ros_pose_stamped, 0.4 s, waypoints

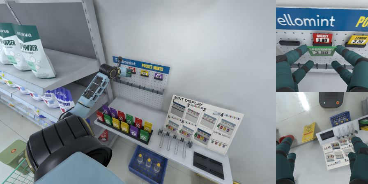R 375 -169 592, 0 0 -100, 0 100 0, 112, tips 19 -66 131, 19 66 131, -19 66 131, -19 -66 131. L 527 591 393, 83 32 -46, 36 -93 1, 52, tips 18 33 131, 19 -35 131, -19 -25 131, -19 28 130. Base. Head 45 40. Camera 113 62 762, 54 54 -64, 71 -71 0
right_pose: {position: {x: 0.3748, y: -0.1689, z: 0.5921}, orientation: {x: 0.001, y: 1.000, z: 0.001, w: 0.000}}
right_gripper: {position: 0.1117}
right_thumb: {thumb_x: 0.0186, thumb_y: -0.0659, thumb_z: 0.1311}
right_index: {index_x: 0.0186, index_y: 0.0657, index_z: 0.1312}
right_middle: {middle_x: -0.0186, middle_y: 0.0657, middle_z: 0.1312}
right_ring: {ring_x: -0.0186, ring_y: -0.0657, ring_z: 0.1312}
left_pose: {position: {x: 0.5265, y: 0.5913, z: 0.3931}, orientation: {x: -0.841, y: -0.159, z: -0.509, w: 0.093}}
left_gripper: {position: 0.0520}
left_thumb: {thumb_x: 0.0184, thumb_y: 0.0334, thumb_z: 0.1313}
left_index: {index_x: 0.0186, index_y: -0.0348, index_z: 0.1313}
left_middle: {middle_x: -0.0186, middle_y: -0.0251, middle_z: 0.1308}
left_ring: {ring_x: -0.0186, ring_y: 0.0283, ring_z: 0.1303}
base: {forward: 0.0000, left: 0.0000, turn_left: 0.000}
head: {pan: 0.786, tilt: 0.697}

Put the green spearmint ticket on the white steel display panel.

right_pose: {position: {x: 0.3748, y: -0.1695, z: 0.5923}, orientation: {x: 0.001, y: 1.000, z: 0.001, w: 0.001}}
left_pose: {position: {x: 0.5191, y: 0.6954, z: 0.4024}, orientation: {x: -0.865, y: -0.152, z: -0.471, w: 0.081}}
left_gripper: {position: 0.0371}
left_thumb: {thumb_x: 0.0184, thumb_y: 0.0287, thumb_z: 0.1303}
left_index: {index_x: 0.0186, index_y: -0.0280, index_z: 0.1304}
left_middle: {middle_x: -0.0186, middle_y: -0.0252, middle_z: 0.1304}
left_ring: {ring_x: -0.0186, ring_y: 0.0279, ring_z: 0.1308}
base: {forward: -0.0002, left: -0.0006, turn_left: 0.000}
head: {pan: 0.784, tilt: 0.697}
